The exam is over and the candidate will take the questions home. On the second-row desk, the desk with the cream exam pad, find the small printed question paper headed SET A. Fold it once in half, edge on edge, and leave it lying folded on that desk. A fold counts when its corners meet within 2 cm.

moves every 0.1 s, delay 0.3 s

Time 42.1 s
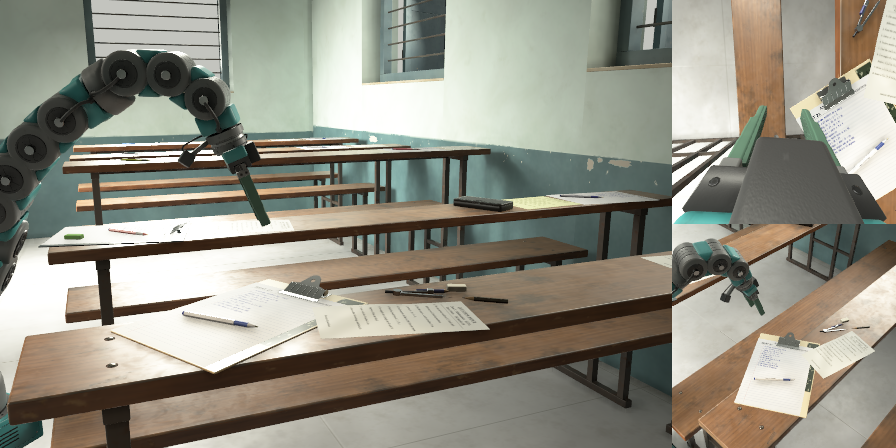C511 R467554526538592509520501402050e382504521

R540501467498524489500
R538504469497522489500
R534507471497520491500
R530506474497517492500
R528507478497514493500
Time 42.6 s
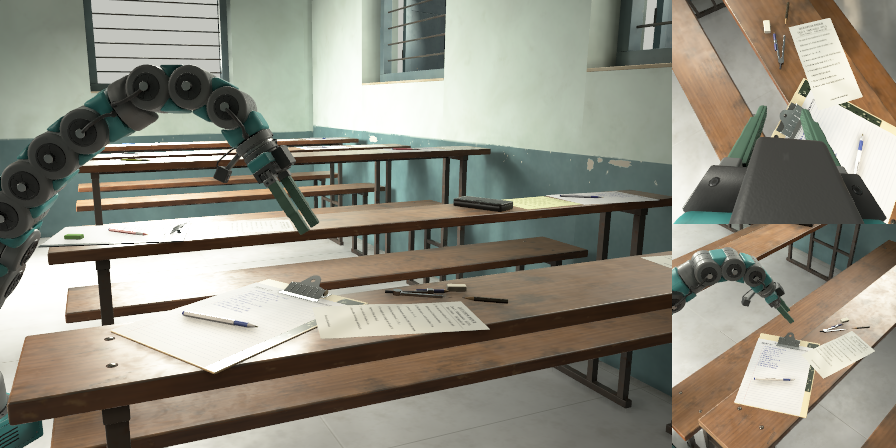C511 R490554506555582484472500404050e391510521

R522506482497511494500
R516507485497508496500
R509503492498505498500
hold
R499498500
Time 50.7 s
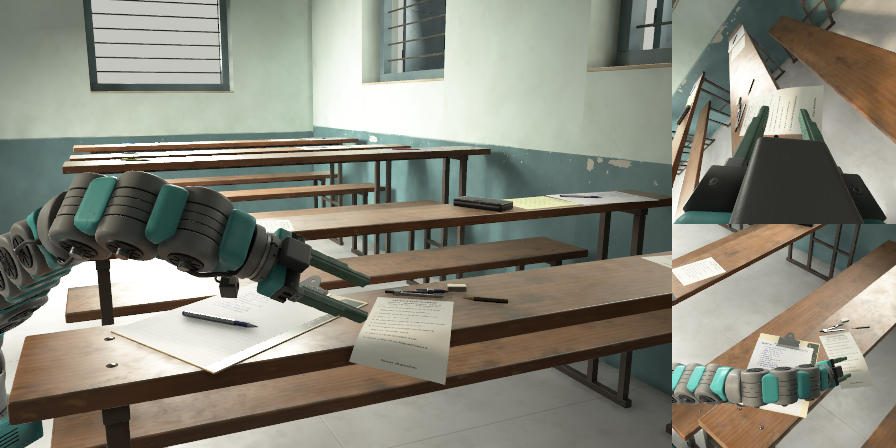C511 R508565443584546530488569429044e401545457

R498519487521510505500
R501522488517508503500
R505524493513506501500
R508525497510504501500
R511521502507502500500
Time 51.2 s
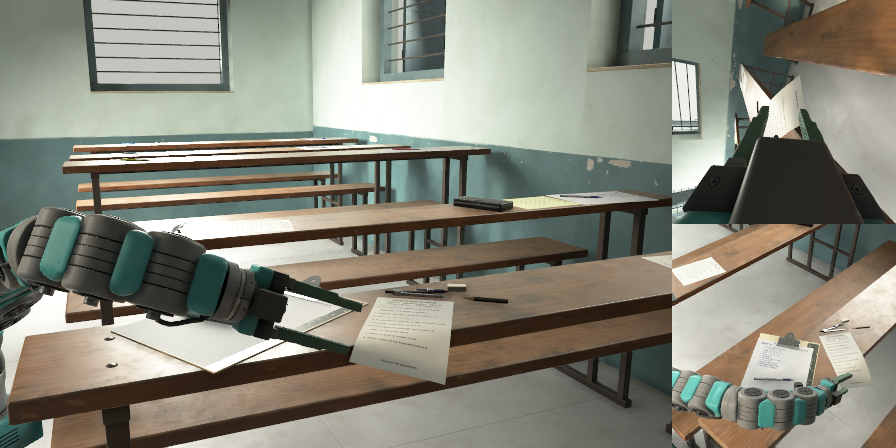C511 R504572433587538530469591474044e395548451

R512515507504501499500e510511500
R511507513502501499500e508503505
R510501515e507501509
R510498516500500499500e506500509
R509498517
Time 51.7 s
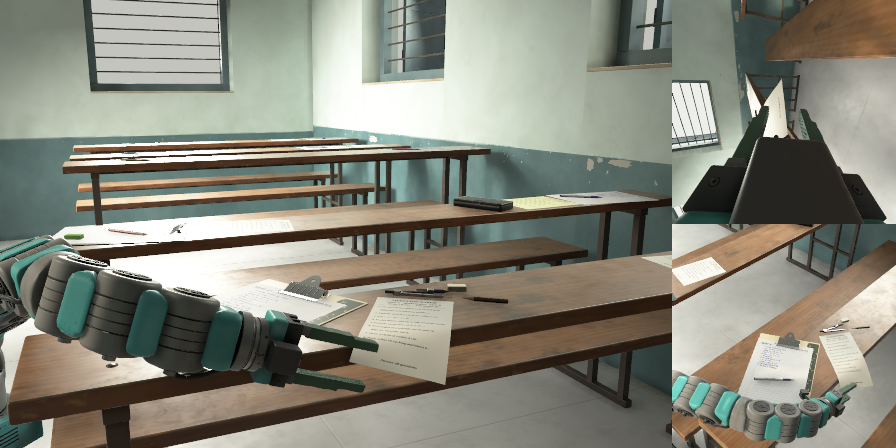C511 R510584433589533531468594490044e398557449

R508499515500500499500
R507499514499500499500
R504500509
hold
hold
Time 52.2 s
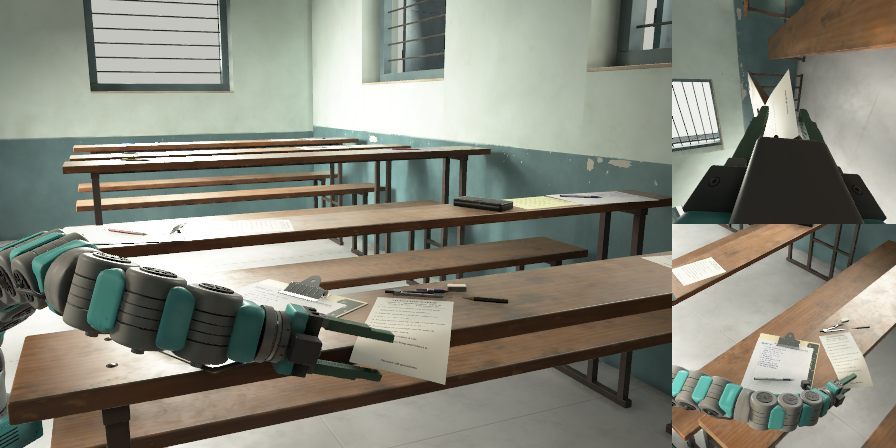C511 R516584441590531531470595491044e402556454

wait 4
R500499502
hold
hold
R499498501500500498460
R499497500501501497460
R499497500501501498460
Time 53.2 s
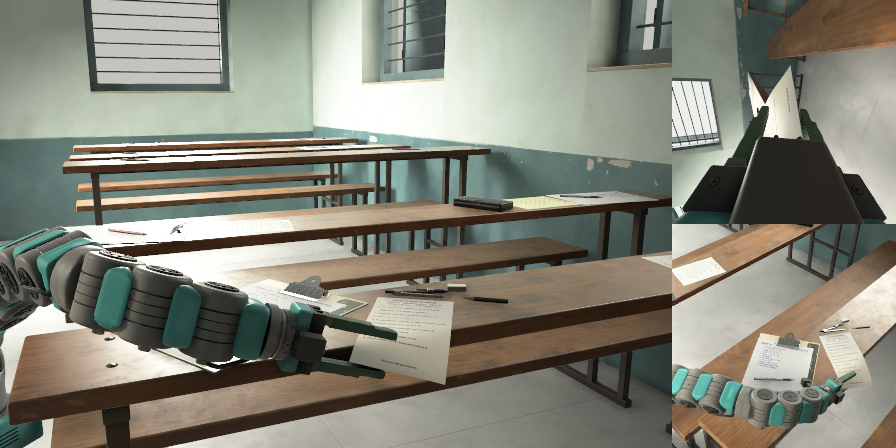C511 R517584443590532530470595490044e402555455

R499496500500501499460
R500495500500501500467
R500495500
hold
R499497500499500499500
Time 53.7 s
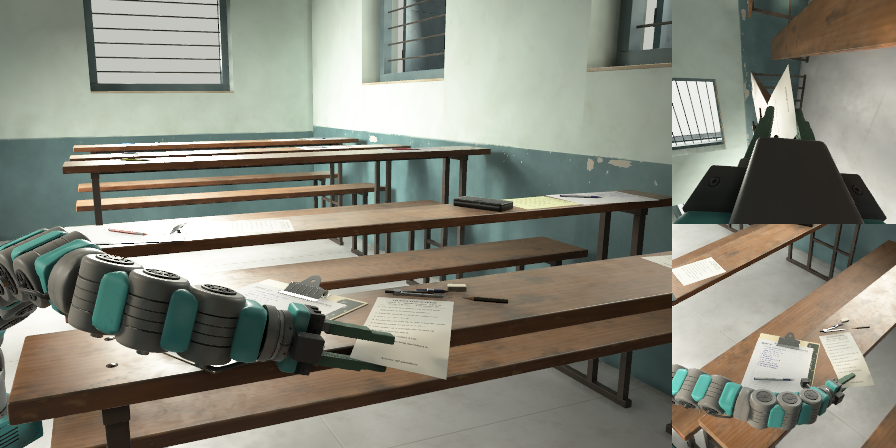C511 R516583443591529530472596491024e402556455

R499492501497499498500
R500487503495498496500
R500484504493498495500
R500483504492498495500
R500481506490498495500
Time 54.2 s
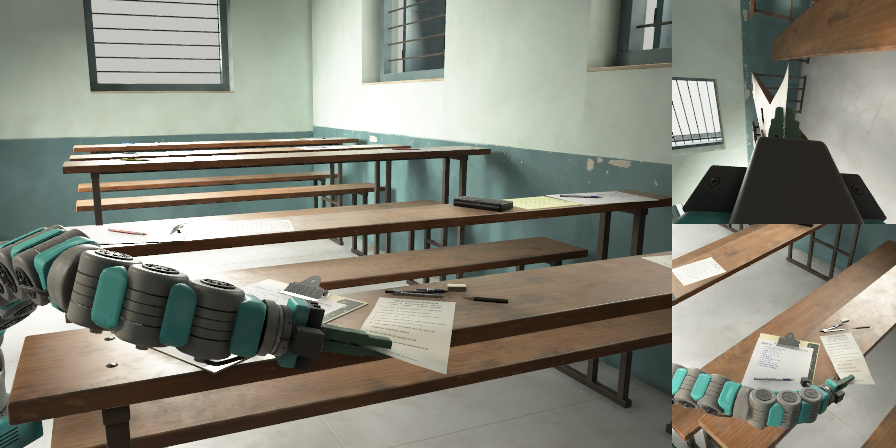C511 R516581443591529530473596490002e402555456

R501481507488498495500
R501481508485498496500
R501480509483498496500
R501480511480499497500
R501482512478499499500
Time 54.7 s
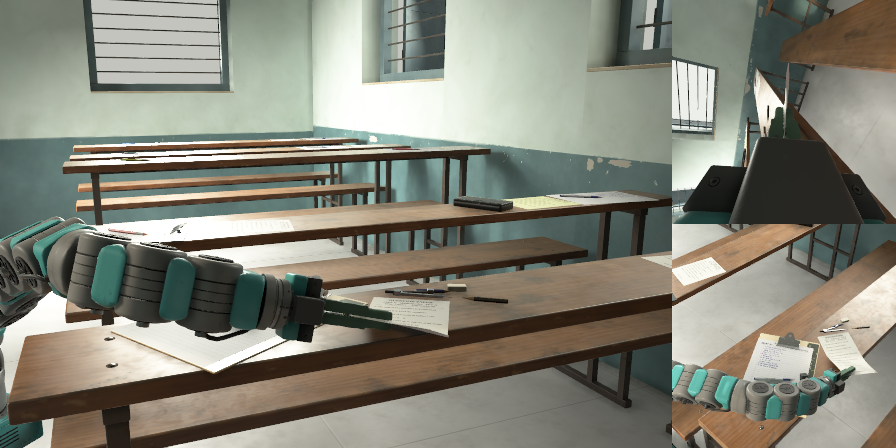C511 R517571445592526529482594471002e401551458

R501483513475499501500
R502483514473500502500
R502484515471501503500
R502485516470500505500
R502487516468500506500
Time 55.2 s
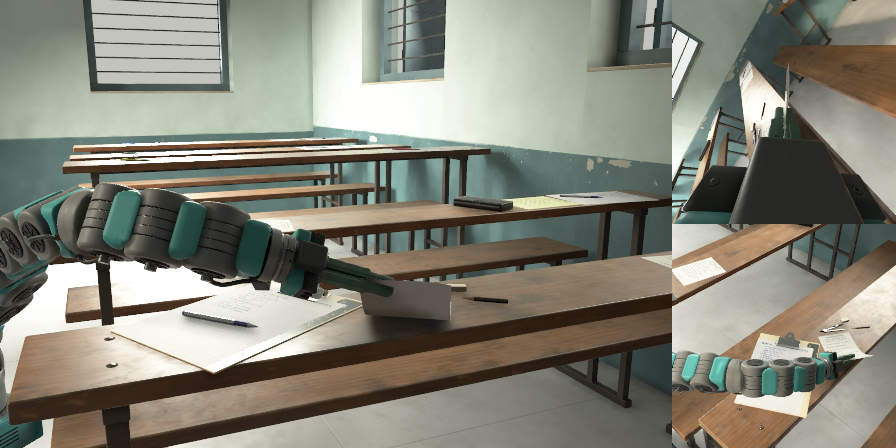C511 R518561450592534520485576436002e400540467

R502490516466501506500
R502493516464501506500
R502495515463500506500
R501498513462500506500
R501502511461500506500e506511540
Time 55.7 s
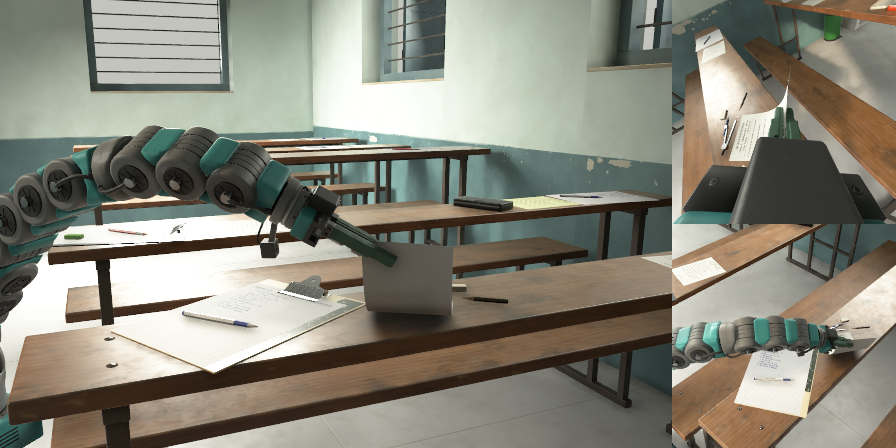C511 R520554458587549494479525405002e402527485

R501506508461500506500e507520536
R501511506462500507500
R500514507465500506500
R500517509469500505500
R501518511475500504500
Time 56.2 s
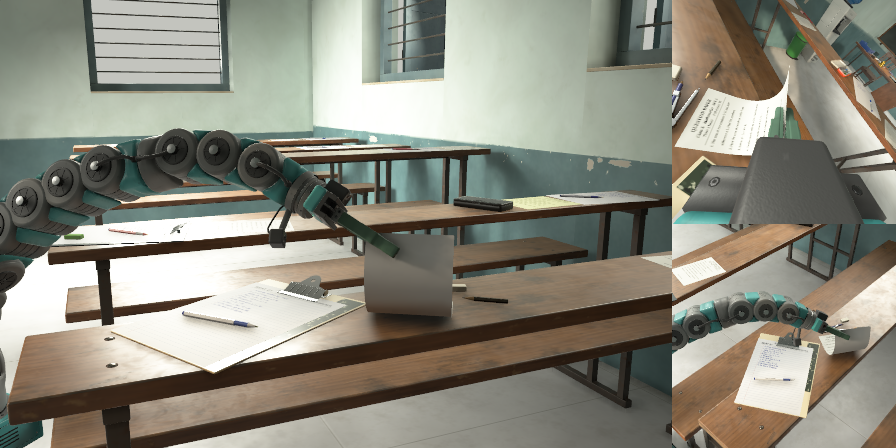C511 R521555465579544458481452414002e406530507

R502520514482500503500
R503520517e505519514
R503518519501500500500e505509512
R502514521508501500500e506502508
R502511521514501500500e505497503
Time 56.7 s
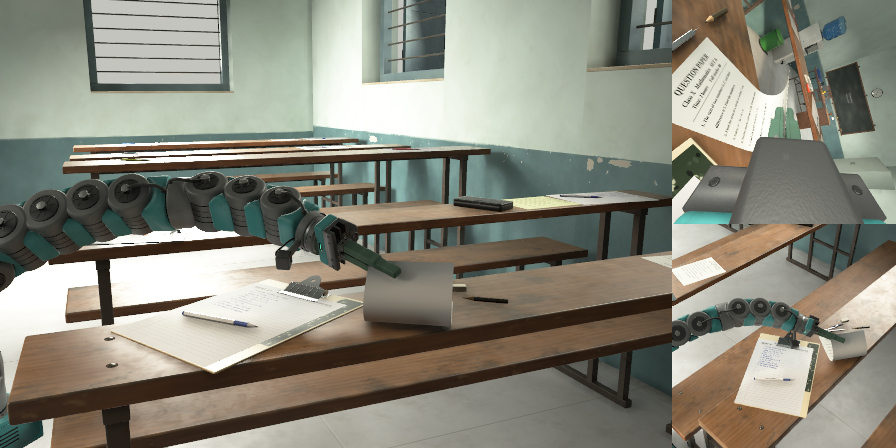C511 R522565470575525439490413451002e409546521

R502509518519500500500
R502507514521500500500
R501507511522501501500
R501507509522501501500
R501505507520501501500
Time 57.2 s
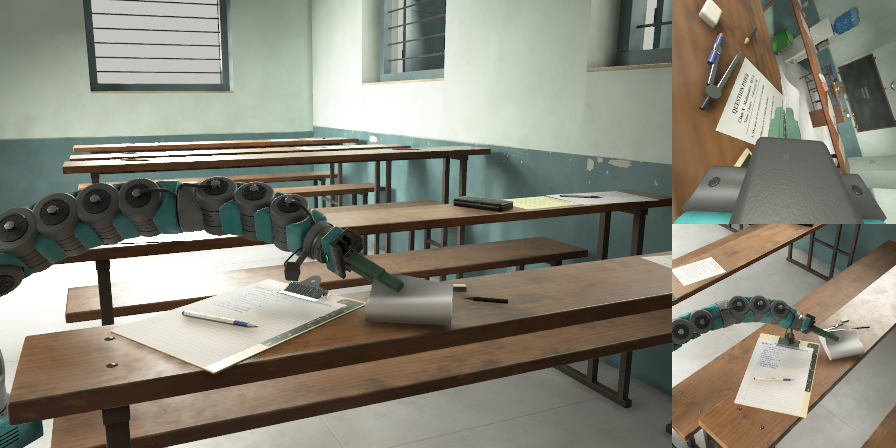C511 R525573481575535444488424437002e411546525

R500503505518501501500
R499502503511501500500
hold
hold
hold
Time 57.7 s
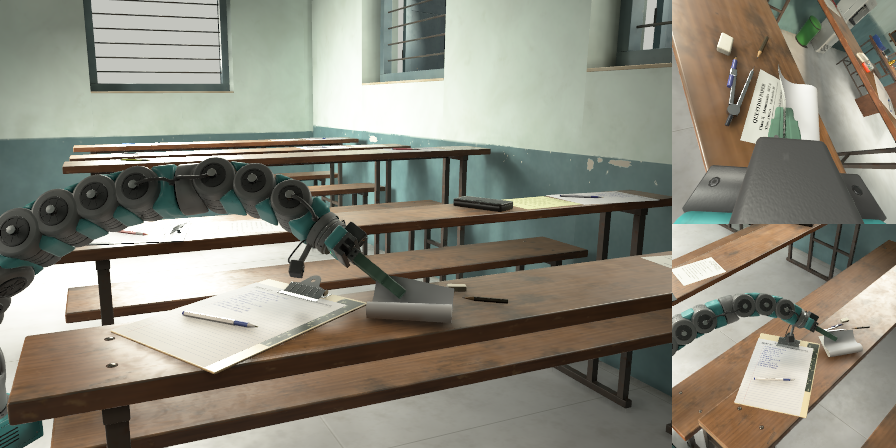C511 R526577485574554460487454412002e413539519

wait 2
R499499499
hold
R499498499
R499498500
hold
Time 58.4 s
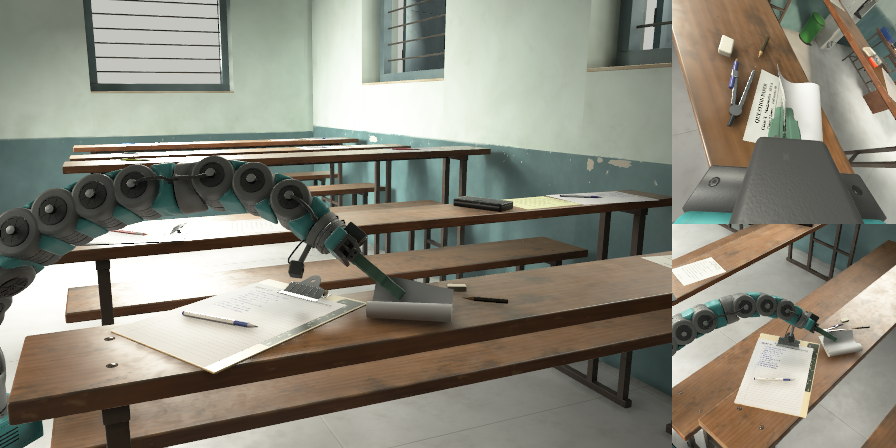C511 R526577486574555461486456411002e413539518

hold
R500499502508501499540
R500500505516501498540
R500500507520502497540
R501499510522504497540
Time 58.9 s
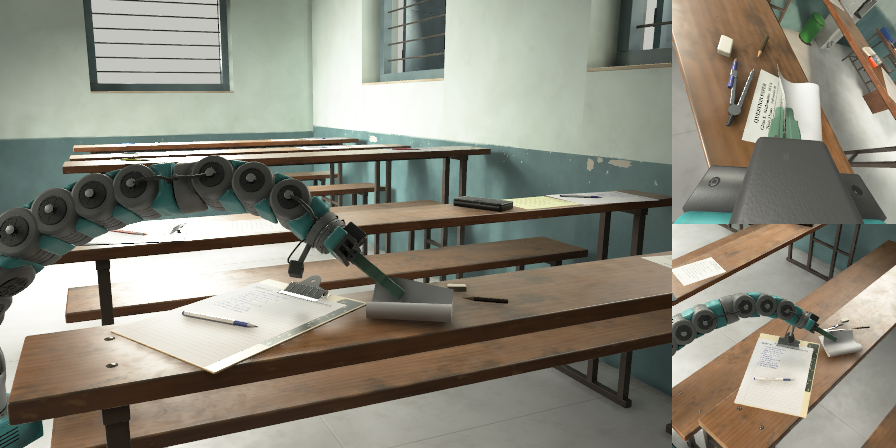C511 R526577485574555462486458411002e413539518

R502499510523507497538
R502499509524510497500
R503498507524513497500
R504497504524515497500
R503497501523516497500
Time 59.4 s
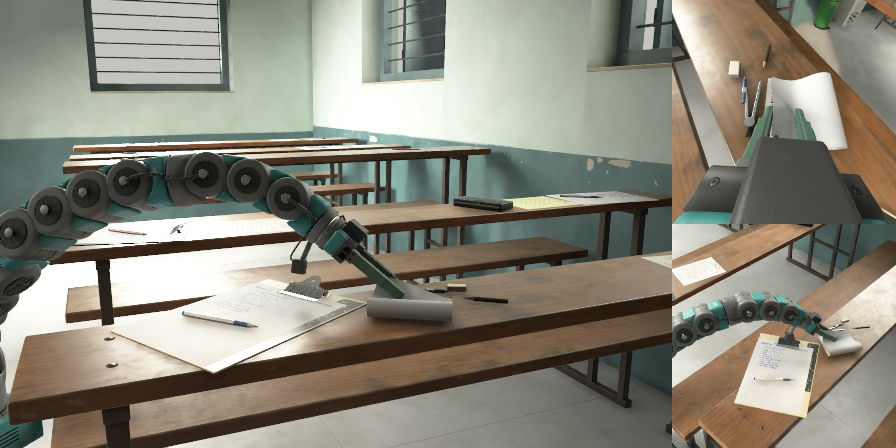C511 R527578490576562479475497403035e413535513

R501496497520516497500
R500497497512510498500
hold
hold
hold
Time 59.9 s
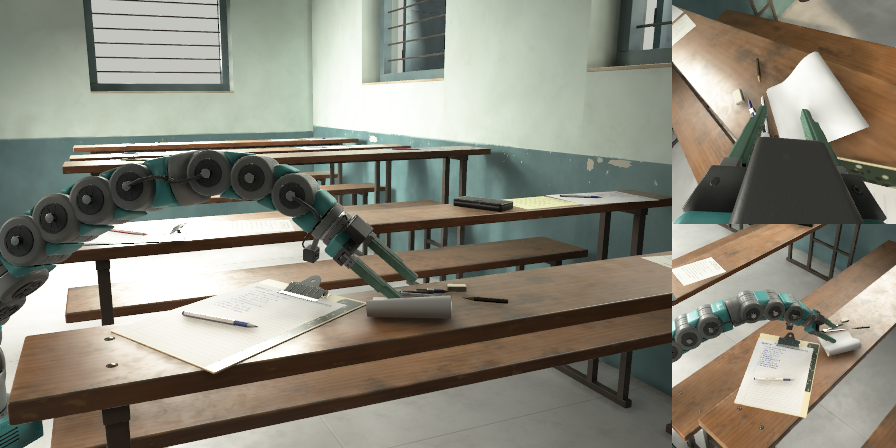C511 R529576490575564484451537421050e415535510

hold
R499499499500501499460
R498499498500501499460
R496500496500500499460
R496502494
R496503493499499500467
R496503494497498501500
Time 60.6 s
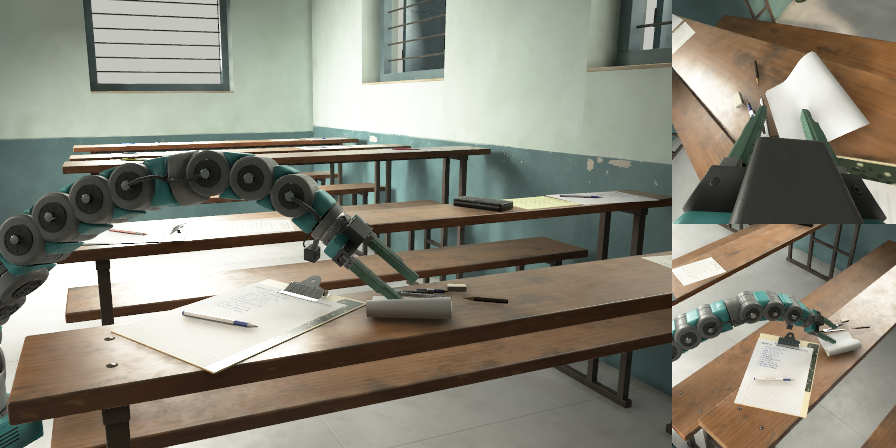C511 R528576490575563483450539423050e415535510

R496502496493494502500
R497502498488490502500
R498502500484487503500
R499502502481484503500
R500502502480484503500
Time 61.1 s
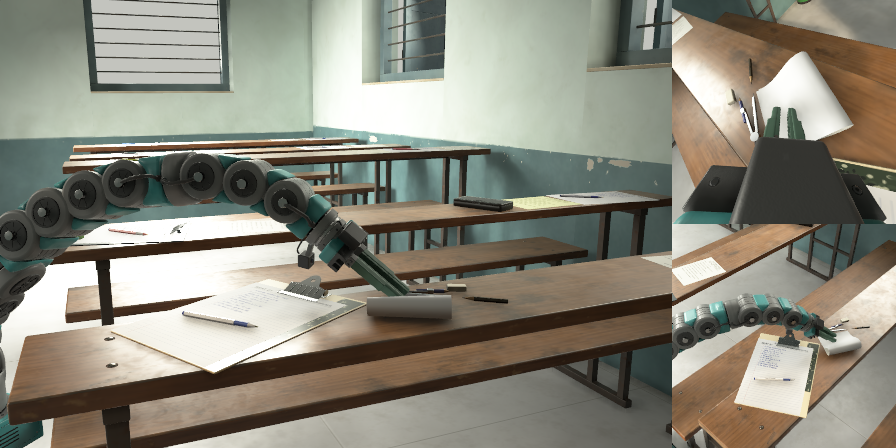C511 R527578487576563483452536420010e413534508

R499501502481485503500e502505500
R499500501485487503500
R499501500489491502500
R500500501494495501500
R500499501498498500497
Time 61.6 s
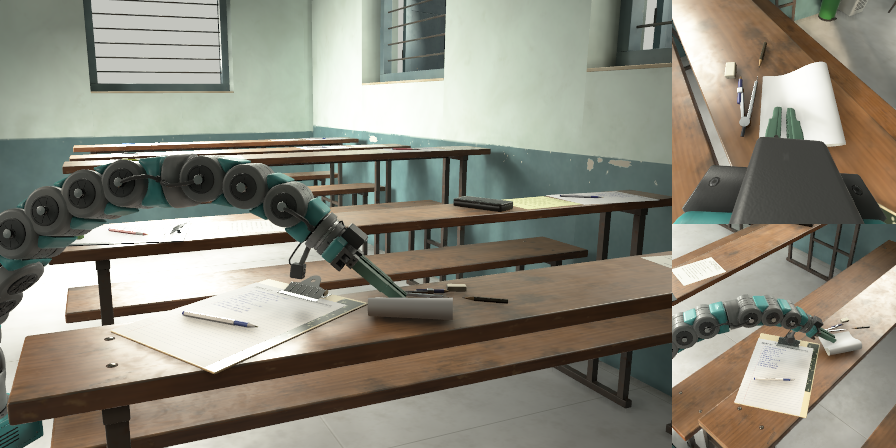C511 R526579487576563483476504403007e412534509

R500499500500500500500
hold
R499499500500500500509
hold
hold
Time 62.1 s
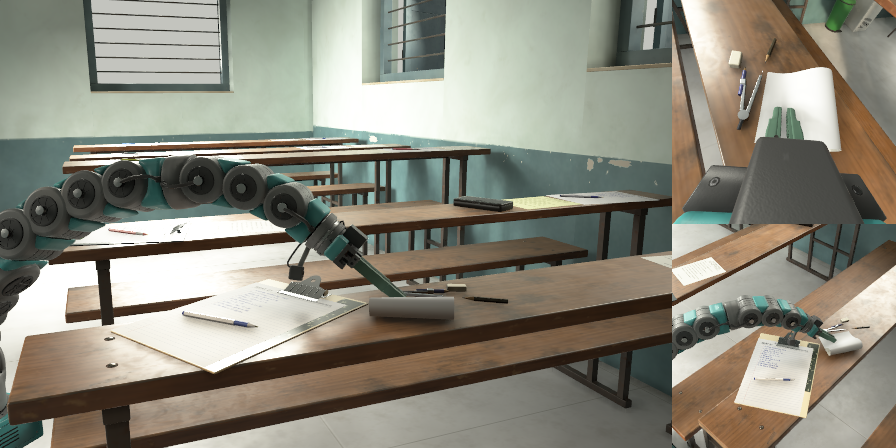C511 R526580487576563483487489401007e413535509

hold
hold
hold
R500499501
hold
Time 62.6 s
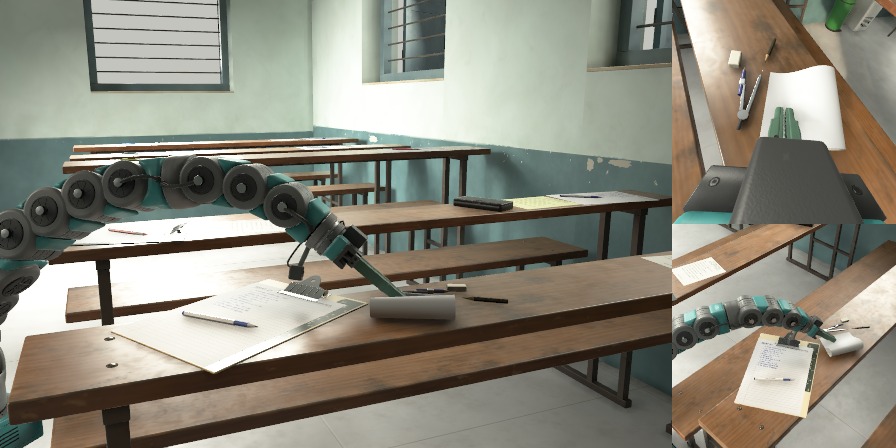C511 R526580487576563483487489401006e412535509

R499499501
hold
hold
hold
R499499499500500500540
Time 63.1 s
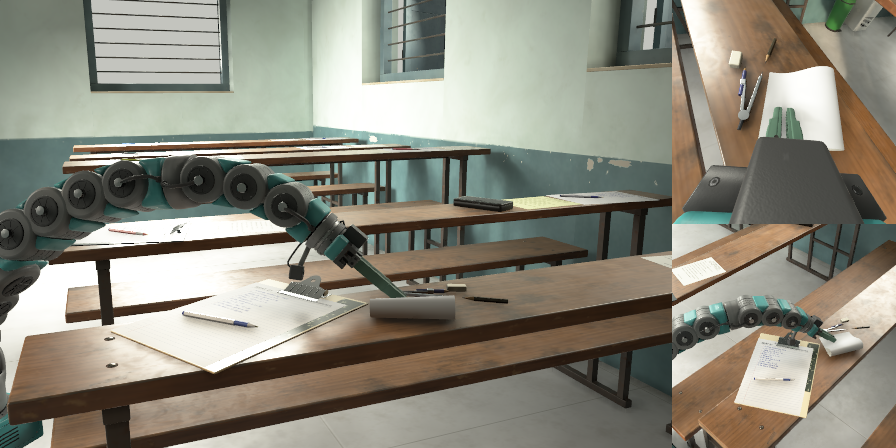C511 R526580488576563483487489401006e413535509

R499499497500500500540
R499499494500500500540
R499498492500500500540
R499498492500500500540
R498498492500500500540
R498499492500501500540
R499499492501501500535
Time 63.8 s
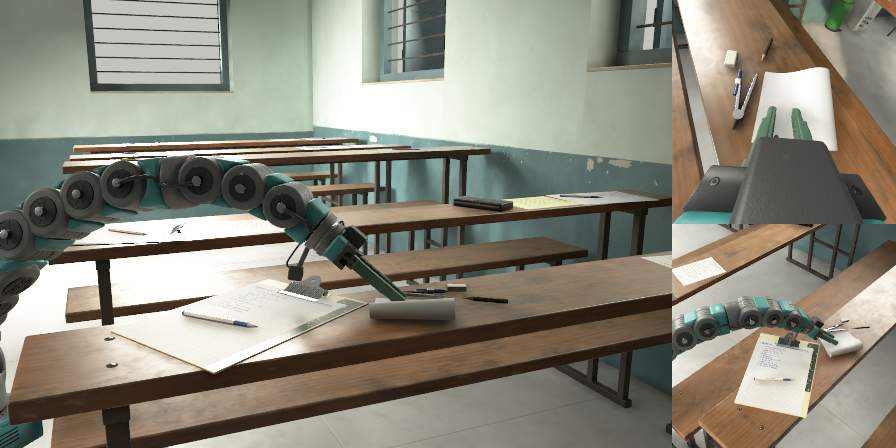C511 R526580486576563483487489401023e412535507

R499499492
R498499492501501500500
R498499494501501500500
R498500496502502500500
R498501497503503499500
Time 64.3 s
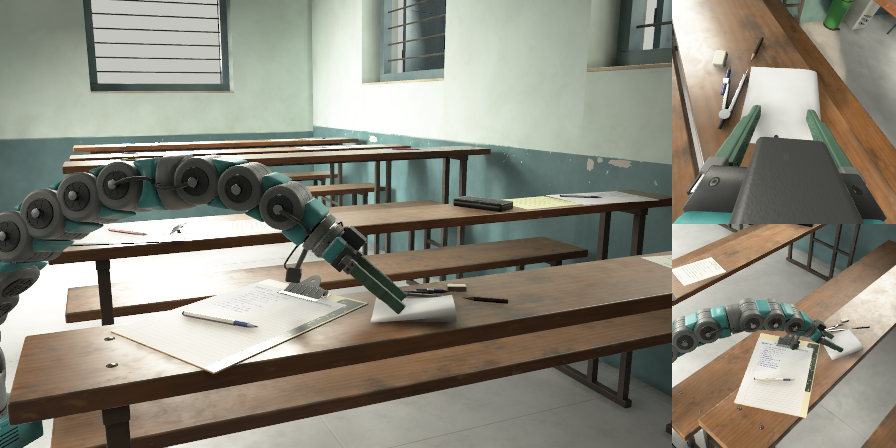C511 R525579481576563484487490401068e412534504

R498501499505504499500
R498501500506505499500
R498502500505505499500
hold
R499500500
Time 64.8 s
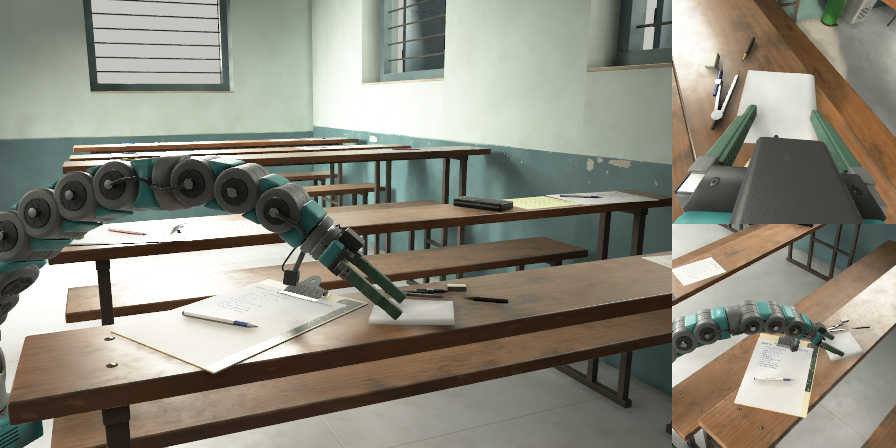C511 R525579478576563484483495402080e412534503

R499496499
R501490498500499500500
R511485497499499499500
R522486496499500498500
R527495496499500496500
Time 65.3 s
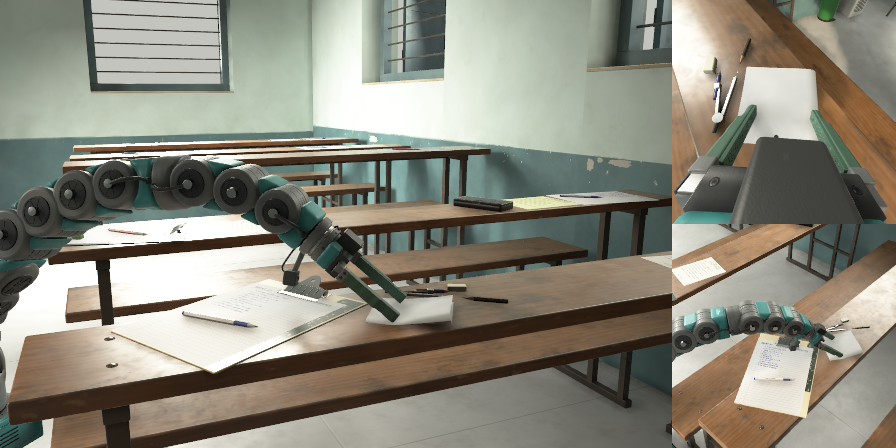C511 R524580478575564483478501403080e411534503

R525504495500500496500
R515508497500500497500e513521493
R504510499e503509497
R499505501
R499504501
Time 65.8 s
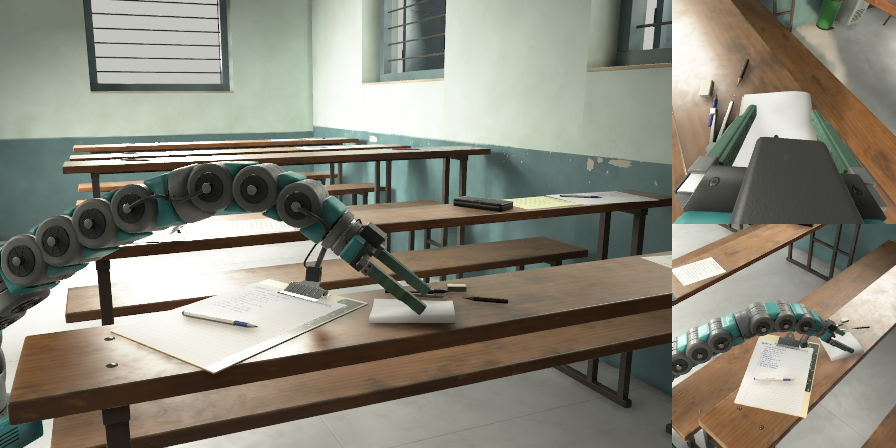C511 R535576476578561483478500402080e421544498

R499504501501500500500
R499501501
R500496500500500500500
R498490501
R488486503500500501500
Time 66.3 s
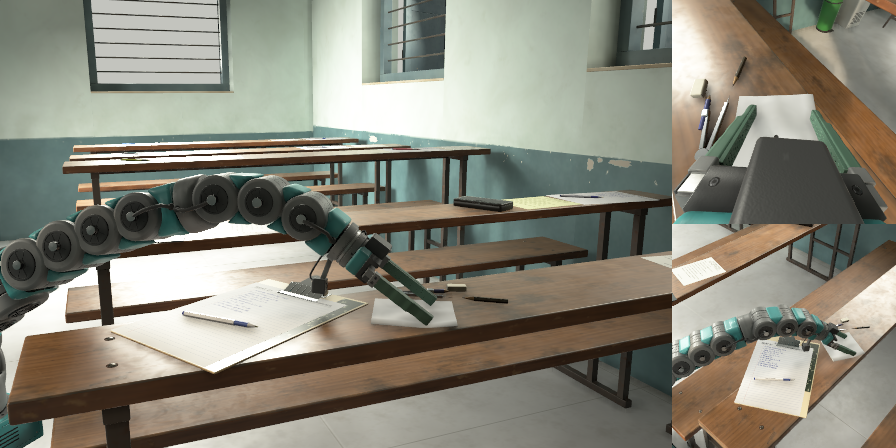C511 R536580475579559483478501402080e421545497

R478485504500500502500
R471489505500500503500
R468494506500500503500
R470503506
R475511506500500503500
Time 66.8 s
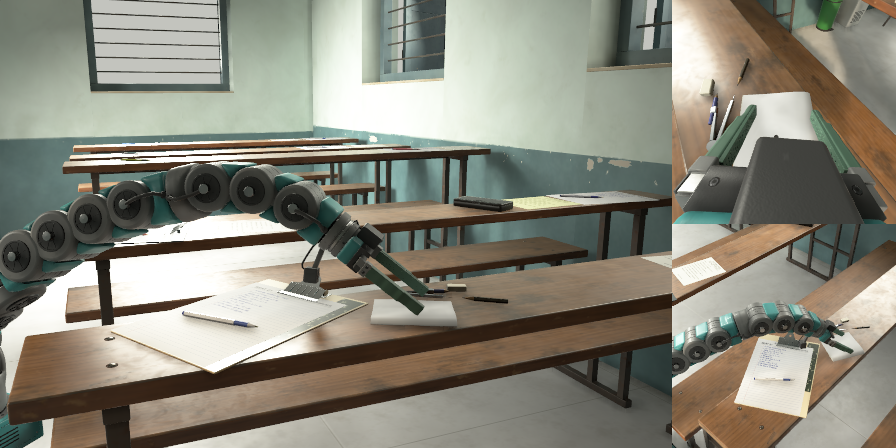C511 R531575476578560483478500402080e417539499

R486511503501500502500
R495511500
R500506500
R500503500
R500501500
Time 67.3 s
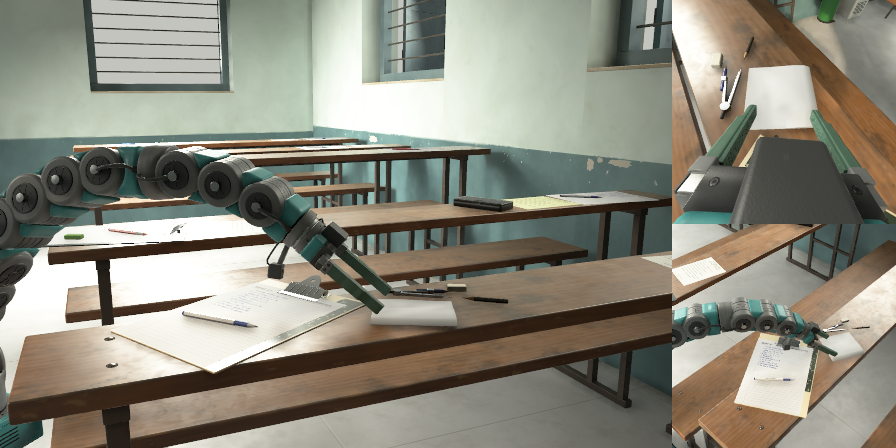C511 R518578479576563484478500402080e405529506

R500501500
hold
hold
R499491500
R498482500
R496474501
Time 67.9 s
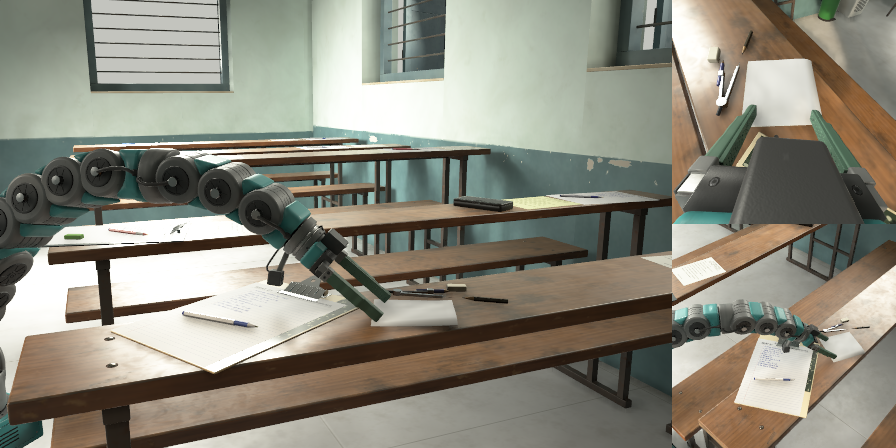C511 R518580479576563483478500402080e406529506

R492471502
R486470503
R480470504
R475470505
R474473504
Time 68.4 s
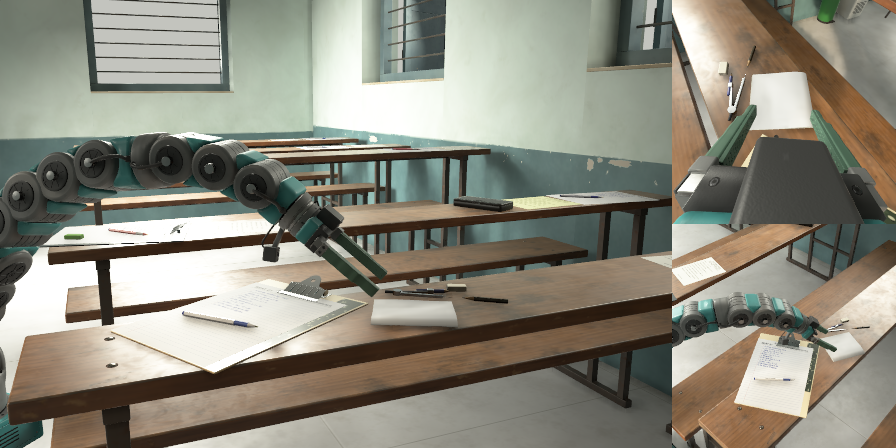C511 R516570480575564484478501402080e404525505

R476476504
R480479504
R489488503
R496496501
hold
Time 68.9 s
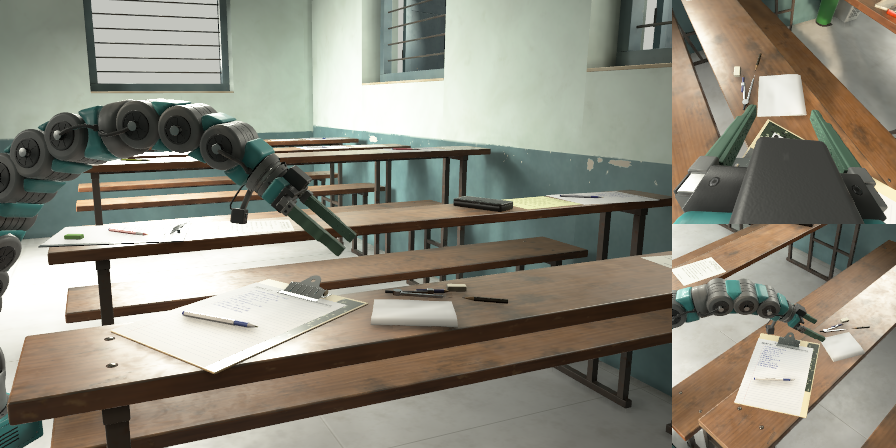C511 R503554483576563484478501402080e391514509

hold
hold
hold
hold
hold
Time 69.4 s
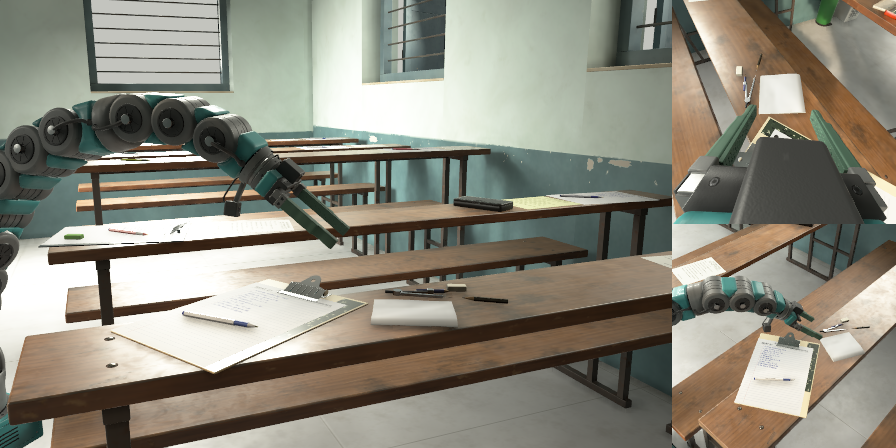C511 R501552483575564484478501402080e389512510

hold
hold
hold
hold
hold
